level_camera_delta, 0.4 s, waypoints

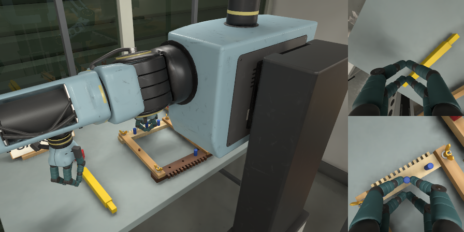R -115 591 930, -4 92 39, 100 0 9, 9, tips 18 -11 131, 19 15 131, -19 7 130, -19 -5 131. L -292 534 546, 0 100 1, 17 -1 98, 0, tips 19 6 131, 19 -7 131, -19 -7 130, -19 6 131. Base. Camera 641, 0 50 86, 100 -1 0

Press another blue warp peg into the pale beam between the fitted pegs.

R500507500500500500491t500505498i500491497m500494497r500507497 L500500500t500498499i500504499m500504499r500497498 B500500500
